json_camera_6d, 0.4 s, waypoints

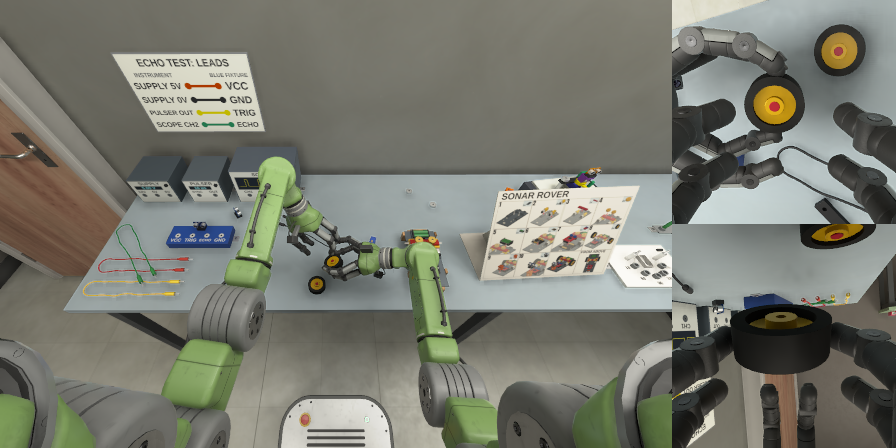R -10 104 787, -91 6 41, -24 73 -64, 50, tips 18 -34 146, 18 32 148, -18 45 147, -18 -45 147. L -45 65 751, 34 69 64, -91 7 41, 57, tips 18 36 146, 18 -37 146, -18 -37 146, -18 37 146. Base. Head 0 52. Camera 1597, 0 -62 -79
{"right": {"position": [-0.010, 0.104, 0.787], "rotation": [0.342, 0.682, 0.647, -0.240, 0.729, -0.641], "gripper": 0.050, "thumb": [0.018, -0.034, 0.146], "index": [0.018, 0.032, 0.148], "middle": [-0.018, 0.045, 0.147], "ring": [-0.018, -0.045, 0.147]}, "left": {"position": [-0.045, 0.065, 0.751], "rotation": [-0.239, 0.725, -0.646, -0.909, 0.068, 0.412], "gripper": 0.057, "thumb": [0.018, 0.036, 0.146], "index": [0.018, -0.037, 0.146], "middle": [-0.018, -0.037, 0.146], "ring": [-0.018, 0.037, 0.146]}, "base": [0.000, 0.000, 0.000], "head": [0.000, 0.902]}

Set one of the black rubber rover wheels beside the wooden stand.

{"right": {"position": [-0.011, 0.104, 0.787], "rotation": [0.342, 0.681, 0.647, -0.240, 0.729, -0.641], "gripper": 0.035, "thumb": [0.018, -0.027, 0.144], "index": [0.018, 0.023, 0.146], "middle": [-0.018, 0.045, 0.146], "ring": [-0.018, -0.045, 0.147]}, "left": {"position": [-0.110, 0.058, 0.742], "rotation": [-0.238, 0.725, -0.646, -0.908, 0.069, 0.413], "gripper": 0.057, "thumb": [0.018, 0.037, 0.146], "index": [0.018, -0.037, 0.147], "middle": [-0.018, -0.037, 0.146], "ring": [-0.018, 0.037, 0.146]}, "base": [0.000, 0.000, 0.000], "head": [0.000, 0.902]}
